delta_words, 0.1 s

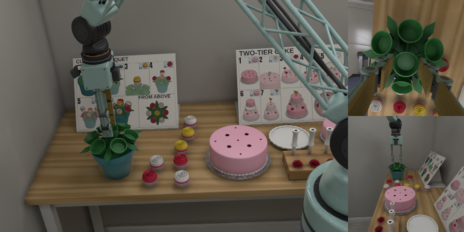R -268 735 1145, -1 100 0, 2 0 100, 53. Base. Camera 930, -4 53 85, 100 7 0

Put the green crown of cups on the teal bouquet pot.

R down 5 tipaway 0 close 4 B500500500
